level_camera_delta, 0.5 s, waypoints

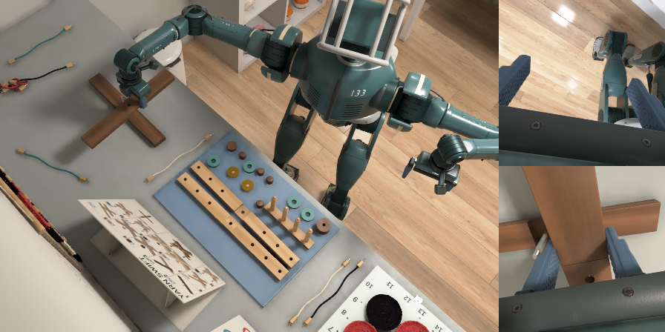R -339 1451 974, 0 100 -1, 75 0 -66, 50. L 559 1339 625, 0 100 1, -91 0 42, 110. Base. Camera 2370, 3 89 45, 100 -3 0

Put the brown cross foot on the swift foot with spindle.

R469499551500509501489 L500501500 B500500500
